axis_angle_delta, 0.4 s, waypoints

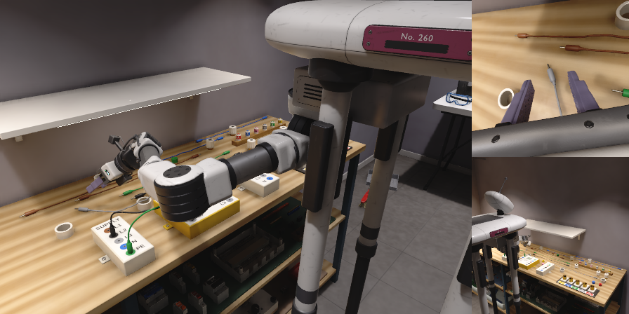R 761 345 88, 60 48 -64, 45 -86 -23, 48. Base. Camera -164 662 611, 64 -63 -43, -70 -71 0

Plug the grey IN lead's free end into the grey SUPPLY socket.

position: 0.7 1.7 -3.6; rotation: -0.54 -0.74 0.39 14.9
base: 0.0 0.0 0.0
